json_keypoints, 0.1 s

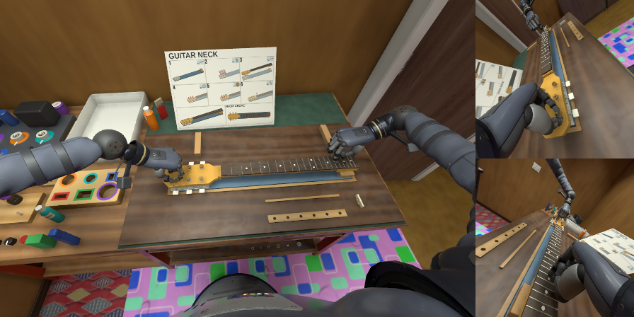R 469 -396 931, -6 34 -94, 9 94 33, 0, tips 21 44 80, 18 42 121, 6 43 75, -10 40 66, -22 39 60. L 482 136 922, 1 1 -100, -17 99 0, 2, tips 16 -34 124, 17 -57 125, 7 -45 63, -10 -41 57, -22 -41 51. Base. Head -9 54. Camera 121 -11 1493, 58 -9 -81, -16 -99 0
{"right": {"points": [476.6, -436.1, 1044.0, 468.0, -405.0, 928.0, 469.7, -386.2, 934.7], "thumb": [20.9, 44.2, 80.2], "index": [18.3, 41.6, 121.5], "middle": [5.8, 43.2, 74.5], "ring": [-10.0, 40.2, 66.0], "little": [-22.0, 38.8, 60.1]}, "left": {"points": [481.2, 135.8, 1042.4, 480.2, 147.1, 922.5, 483.8, 125.9, 922.4], "thumb": [16.3, -34.4, 123.9], "index": [16.5, -57.1, 124.9], "middle": [6.7, -44.8, 62.9], "ring": [-10.1, -41.3, 56.6], "little": [-21.6, -40.8, 51.1]}, "base": [0.0, 0.0, 0.000], "head": [-0.157, 0.943]}

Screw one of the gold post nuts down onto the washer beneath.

{"right": {"points": [476.9, -436.5, 1040.3, 467.8, -405.8, 924.2, 469.6, -386.8, 930.9], "thumb": [21.0, 44.3, 80.3], "index": [17.8, 39.3, 120.6], "middle": [5.8, 43.1, 74.6], "ring": [-10.0, 40.2, 65.9], "little": [-22.5, 38.3, 60.5]}, "left": {"points": [483.4, 135.8, 1040.6, 485.0, 145.9, 920.6, 481.3, 126.3, 920.5], "thumb": [15.4, -43.4, 121.1], "index": [18.0, -46.9, 121.0], "middle": [6.7, -44.6, 63.2], "ring": [-10.4, -42.5, 55.9], "little": [-21.4, -41.3, 51.0]}}
